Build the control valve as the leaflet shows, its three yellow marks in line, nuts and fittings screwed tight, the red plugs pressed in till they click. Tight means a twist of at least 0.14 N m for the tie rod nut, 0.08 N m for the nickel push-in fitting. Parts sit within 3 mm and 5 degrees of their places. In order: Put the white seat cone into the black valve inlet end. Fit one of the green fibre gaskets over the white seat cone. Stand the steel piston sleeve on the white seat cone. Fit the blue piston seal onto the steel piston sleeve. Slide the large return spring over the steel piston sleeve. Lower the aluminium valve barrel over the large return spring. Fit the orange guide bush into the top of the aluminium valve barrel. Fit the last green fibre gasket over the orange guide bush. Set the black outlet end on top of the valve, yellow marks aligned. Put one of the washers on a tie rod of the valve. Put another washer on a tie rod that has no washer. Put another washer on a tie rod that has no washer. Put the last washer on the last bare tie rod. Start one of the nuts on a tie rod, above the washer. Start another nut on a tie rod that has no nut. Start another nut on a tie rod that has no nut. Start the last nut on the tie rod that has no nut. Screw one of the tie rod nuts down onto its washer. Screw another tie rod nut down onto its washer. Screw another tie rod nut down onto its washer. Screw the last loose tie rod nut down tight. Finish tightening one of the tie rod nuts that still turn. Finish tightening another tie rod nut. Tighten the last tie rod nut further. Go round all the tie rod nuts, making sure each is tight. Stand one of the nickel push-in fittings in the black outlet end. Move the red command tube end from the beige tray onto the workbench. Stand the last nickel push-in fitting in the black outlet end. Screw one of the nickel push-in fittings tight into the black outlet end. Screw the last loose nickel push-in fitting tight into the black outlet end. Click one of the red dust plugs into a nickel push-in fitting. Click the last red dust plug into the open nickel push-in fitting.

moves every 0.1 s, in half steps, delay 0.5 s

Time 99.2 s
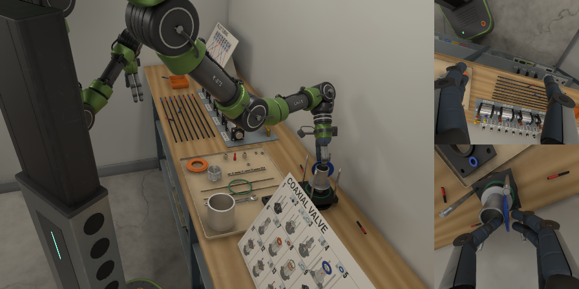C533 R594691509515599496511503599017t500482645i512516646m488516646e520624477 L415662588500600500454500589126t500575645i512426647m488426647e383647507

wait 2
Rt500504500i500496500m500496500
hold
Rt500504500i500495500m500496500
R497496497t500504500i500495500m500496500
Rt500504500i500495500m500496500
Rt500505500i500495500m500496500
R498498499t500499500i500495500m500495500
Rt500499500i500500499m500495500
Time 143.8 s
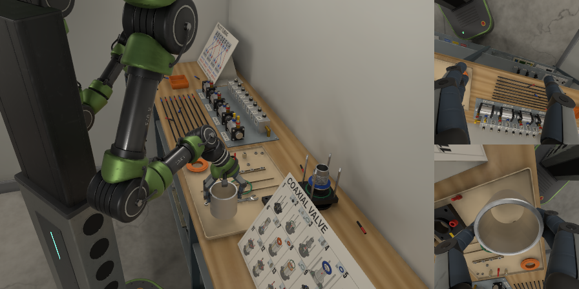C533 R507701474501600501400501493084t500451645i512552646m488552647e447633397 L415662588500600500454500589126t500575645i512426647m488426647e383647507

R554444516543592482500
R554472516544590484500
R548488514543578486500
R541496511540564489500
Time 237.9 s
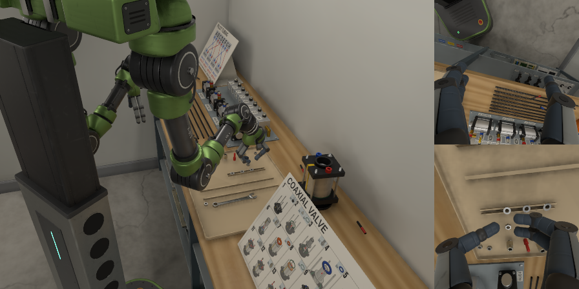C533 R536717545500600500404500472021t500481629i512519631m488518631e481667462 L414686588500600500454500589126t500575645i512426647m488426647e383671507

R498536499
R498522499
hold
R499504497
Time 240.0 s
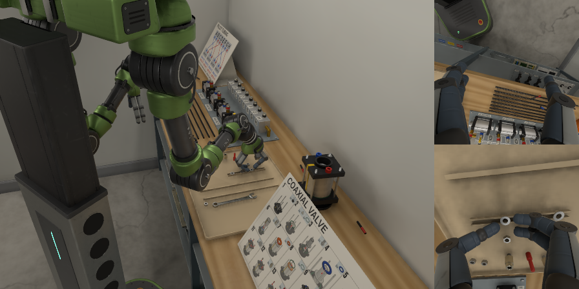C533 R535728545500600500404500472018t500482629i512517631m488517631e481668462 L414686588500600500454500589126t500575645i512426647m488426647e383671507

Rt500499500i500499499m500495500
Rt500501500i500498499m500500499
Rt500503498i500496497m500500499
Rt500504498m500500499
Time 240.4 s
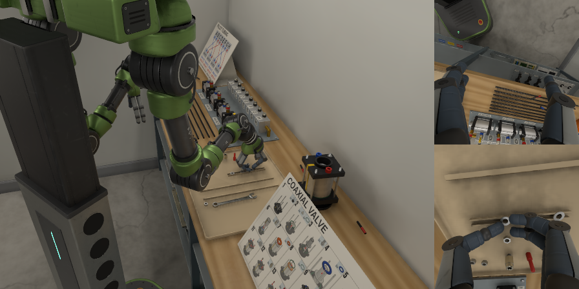C533 R535728544500600500404500472006t500488629i512511631m488511631e481668462 L415686588500600500454500589126t500575645i512426647m488426647e383671507

R499500497
R499498497
R499490497
R499480497
R500468500
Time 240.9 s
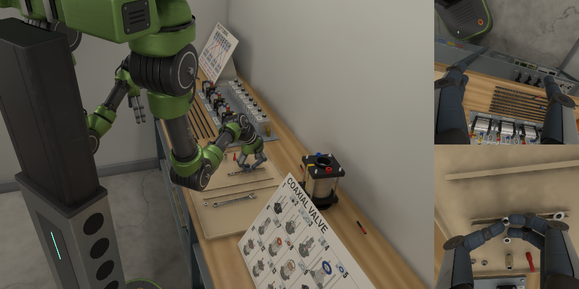C533 R535728544500600500404500472004t500489629i512511631m488507630e481668462 L414686588500600500454500589126t500575645i512426647m488426647e383671507

R500462500
R500464500
R498472499
R498482499
R499490497
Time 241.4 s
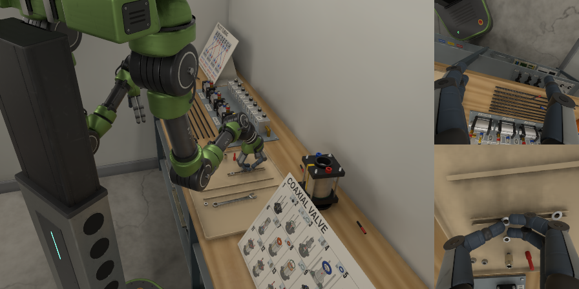C533 R535726544500600500404499472003t500489629i512512631m488507630e481668462 L415686588500600500454500589126t500575645i512426647m488426647e383671507

hold
hold
hold
R500496494500512500500
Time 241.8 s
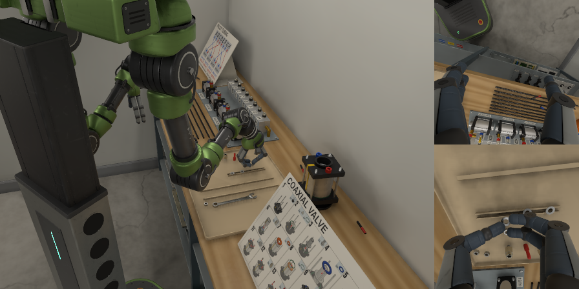C533 R535721544500600500404500472003t500489629i512512631m488507630e481668462 L414686588500600500454500589126t500575645i512426647m488426647e383671507

R503492486500526500500
R507484475503550499500
R509478465503572497500
R512474457508590495500
R512472451515600495500
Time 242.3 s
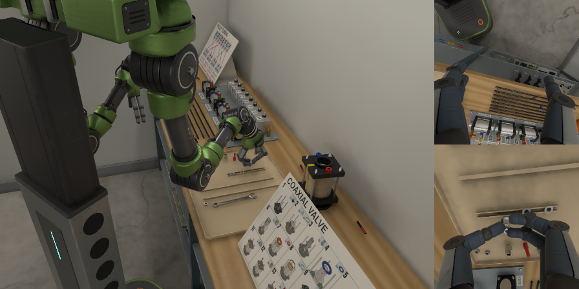C533 R535721544500600500404499472003t500489629i512512631m488507630e481668462 L414686588500600500454500589126t500575645i512426647m488426647e383671507

R513470447525606490500
R511470447535604487500
R511474453537590486500
R510478461536574488500
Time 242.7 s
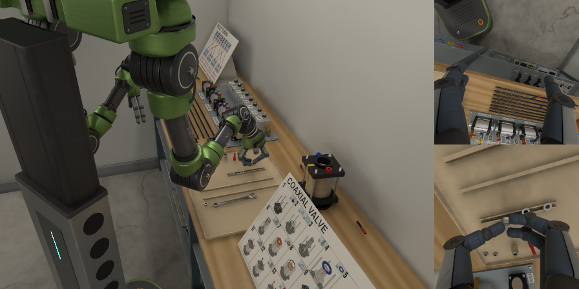C533 R536719542500600501400500493003t500489629i512512631m488507630e481667462 L414686588500600500454500589126t500575645i512426647m488426647e383671507

R508484467533562491500
R507484470535558492500
R508482467542568496500
R511478459549580499500
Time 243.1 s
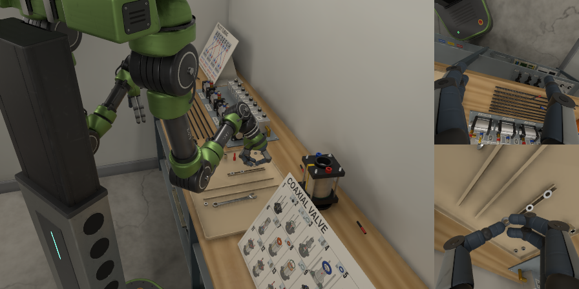C533 R538715535506599511411501545003t500489629i512512631m488507630e480668459 L415686588500600500454500589126t500575645i512426647m488426647e383671507

R513474454554590505500
R514472450556592510500
R514470450556594516500
R516470451556592521500
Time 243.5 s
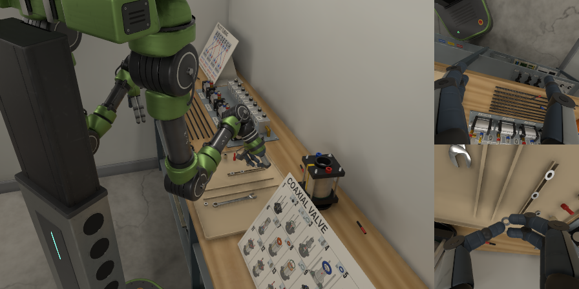C533 R540712529519595525434494575003t500489629i512512631m488507630e478670453 L414686588500600500454500589126t500575645i512426647m488426647e383671507

R515470452556590523500
R517470453557588525500
R520472458557586530500
R526470465557584532500
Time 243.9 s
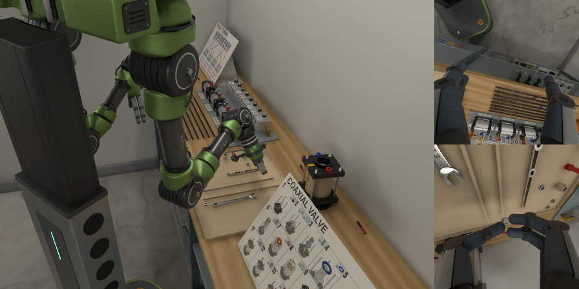C533 R542708524532586538471470591003t500489629i512512631m488507630e474671446 L415686588500600500454500589126t500575645i512426647m488426647e383671507

R534470476554584537500
R542470486551582540500
R546470491550582544500
R547470494550582544500
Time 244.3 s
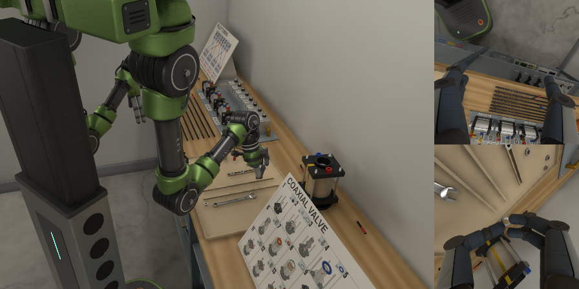C533 R545704517544578545519443580003t500489629i512512631m488507630e471671440 L415686588500600500454500589126t500575645i512426647m488426647e383671507

R547468494546582549500
R547468494542584554500
R547468494536584558500
R546468496532584559500
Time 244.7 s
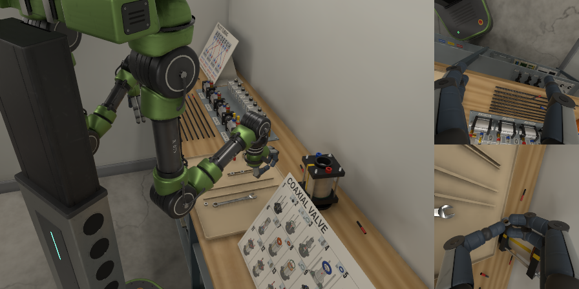C533 R550699512551573546560432543003t500489629i512512631m488507630e470671439 L414686588500600500454500589126t500575645i512426647m488426647e383671507

R541472498520574556500
R534476500508564552500
R530478500498556551500
R528480500493552548500
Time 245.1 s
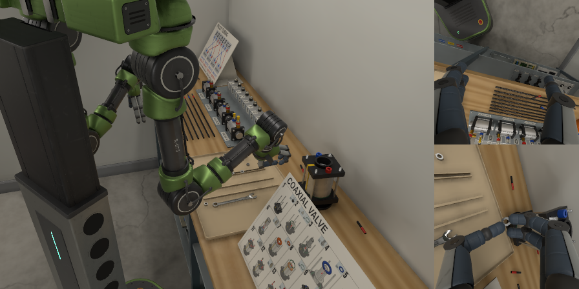C533 R557694512551575542584446494003t500489629i512512631m488507630e475671442 L415686588500600500454500589126t500575645i512426647m488426647e383671507

R528480500492550546500
R526482499490550543500
R525482501489550541500
R527482502488554538500
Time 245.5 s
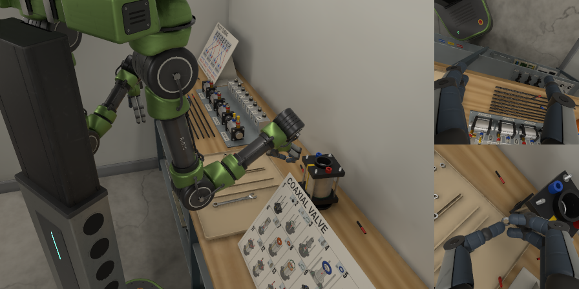C533 R564691511542585532585475453003t500489629i512512631m488507630e484670447 L415686588500600500454500589126t500575645i512426647m488426647e383671507

R533478502488568538500
R542474501487584536500
R547472500489594530500
R544476501492594523500
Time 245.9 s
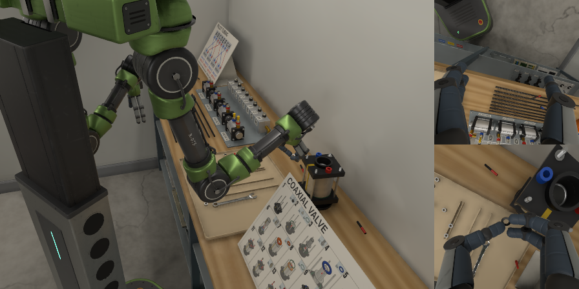C533 R568688511529594521575492434003t500489629i512512631m488507630e495667452 L415686588500600500454500589126t500575645i512426647m488426647e383671507

R536488501494578515500
R523502500497556509500
R513510500498532506500
R504514500
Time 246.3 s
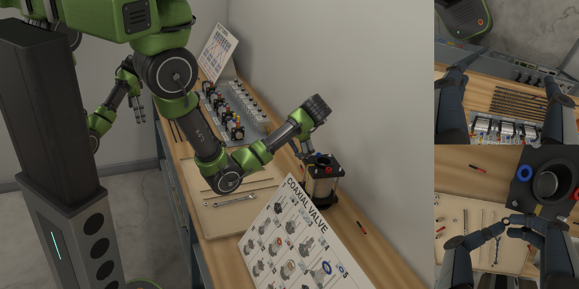C533 R573685511510599506547501412003t500489629i512512631m488507630e504663456 L415686588500600500454500589126t500575645i512426647m488426647e383671507

hold
hold
Rt500502499i500494497
hold
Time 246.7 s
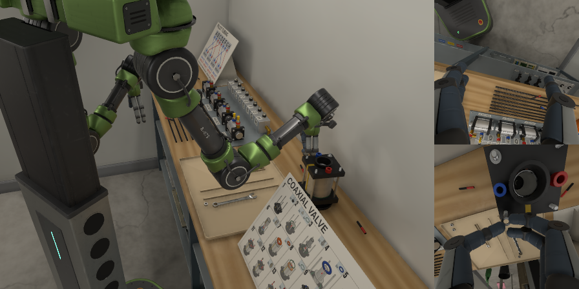C533 R579683511501600500507500400003t500489629i512512631m488507630e508661458 L415686588500600500454500589126t500575645i512426647m488426647e383671507

hold
hold
hold
hold
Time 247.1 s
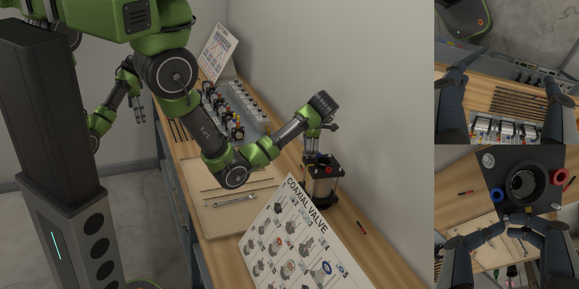C533 R580685511499600499498499400003t500489629i512512631m488507630e508661458 L415686588500600500454500589126t500575645i512426647m488426647e383671507

hold
hold
hold
hold
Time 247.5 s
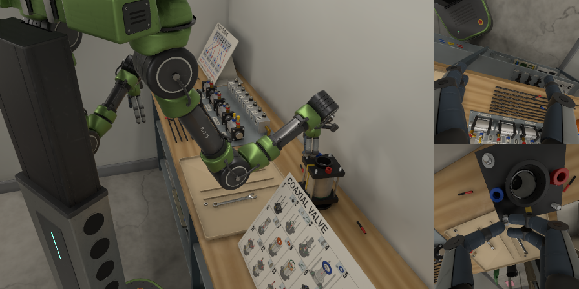C533 R580685511499600499498499400003t500489629i512511631m488507630e508661458 L415686588500600500454500589126t500575645i512426647m488426647e383671507

R498500499
R498502499
R497504501497502501500
R498506499
R498506499
R496508499500500500500
R496510499
R496512499
R498512499
hold
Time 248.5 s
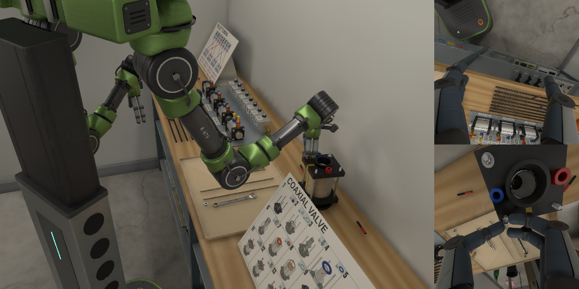C533 R580686511499600498497498400003t500489629i512511631m488507630e508661458 L415686588500600500454500589126t500575645i512426647m488426647e383671507

R498504499
hold
hold
hold
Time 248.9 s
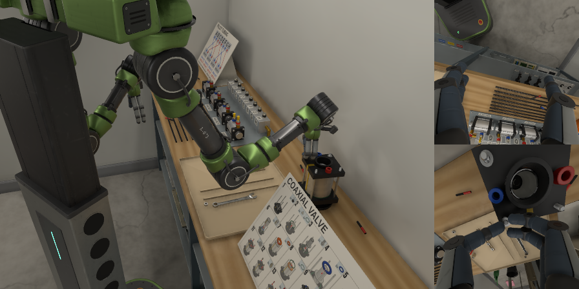C533 R580688511498600498497498400003t500489629i512511631m488507630e508661458 L415686588500600500454500589126t500575645i512426647m488426647e383671507

Rt500502499i500498499
R498498499t500499500i500499500
R498494499t500498500i500502500m500502500
R498488499t500497500i500503500m500503500
R494476498503492497500t500496500i500505500m500505500
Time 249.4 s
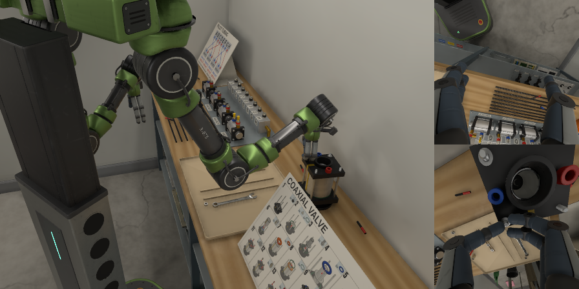C533 R580689511499600498497498400003t500489629i512511631m488507630e507661458 L415686588500600500454500589126t500575645i512426647m488426647e383671507

R488470498504482495500t500494500i500507500m500510501
R476474495506460489500
R462488492507438486500t500496500
R450502490508416477500
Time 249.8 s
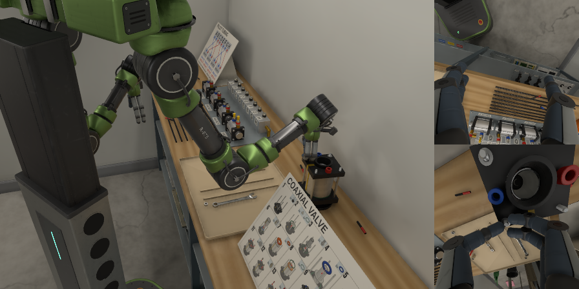C533 R580689512498600498497498400005t500487629i512511631m488508630e507661458 L415686588500600500454500589126t500575645i512426647m488426647e383671507

R444514490511406470500i500500499
R448516491511412466500m500501500
R456516492511426464500
R462514494511438464500
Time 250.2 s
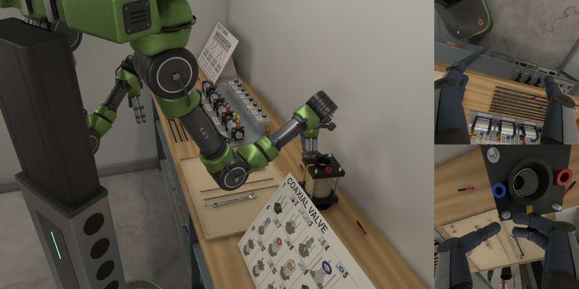C533 R578685511502600500509500400019t500482629i512518631m488516630e507661458 L415686588500600500454500589126t500575645i512426647m488426647e383671507

R466514494510444461500
R465514496509448459500
R468514495510450457500
R467512496508452454500
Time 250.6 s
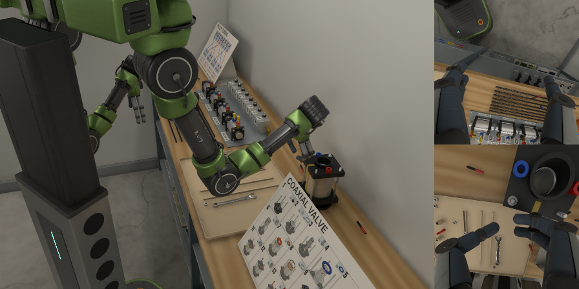C533 R571687510516598509553500415021t500480629i512518630m488518631e501664455 L415686588500600500454500589126t500575645i512426647m488426647e383671507

R467514496505450451500
R461516496496440447500
R454522498484428445500
R449524498474420443500
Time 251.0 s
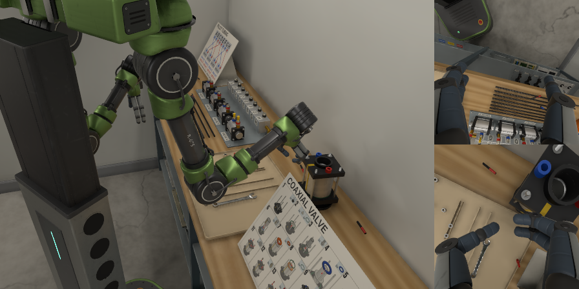C533 R566689510531592522575490434021t500480629i512518630m488519631e492668450 L415686588500600500454500589126t500575645i512426647m488426647e383671507

R445526499468416443500
R445526499463416446500
R445524499457416450500
R445524499453418453500
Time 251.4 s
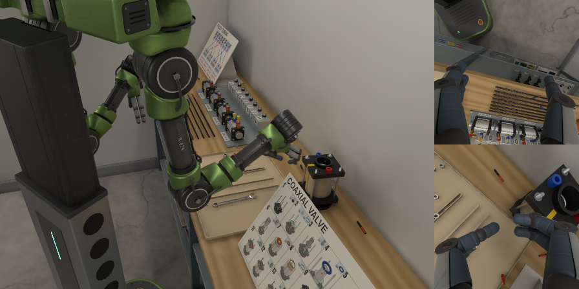C533 R561691510546582534585470457021t500480629i512518630m488519631e481670445 L415686588500600500454500589126t500575645i512426647m488426647e383671507

R447524500450418456500
R449524505447418459500
R453524512446418461500
R460524521446416463500
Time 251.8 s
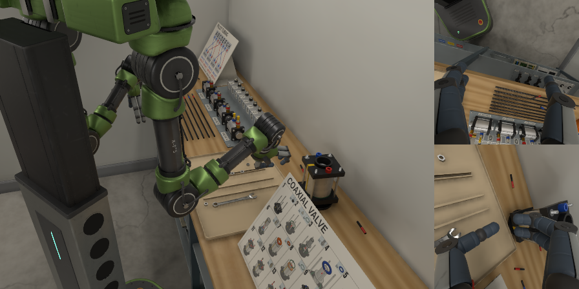C533 R554695510553573543580441502021t500480629i512518630m488519631e472671440 L415686588500600500454500589126t500575645i512426647m488426647e383671507

R465524530447416465500
R469524538446414467500
R470524540445412471500
R471522543445410475500
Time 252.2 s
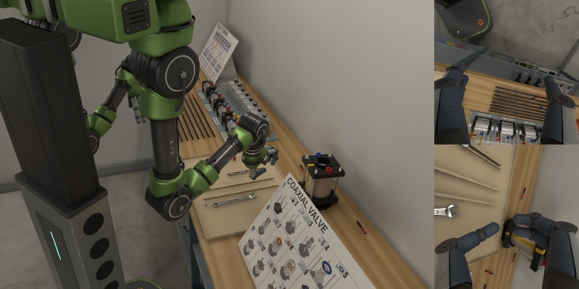C533 R546699510550573547553431550021t500480629i512518630m488519631e467671436 L415686588500600500454500589126t500575645i512426647m488426647e383671507

R473522543444408479500
R473522543442406485500
R473522545440404489500
R473522545438402494500
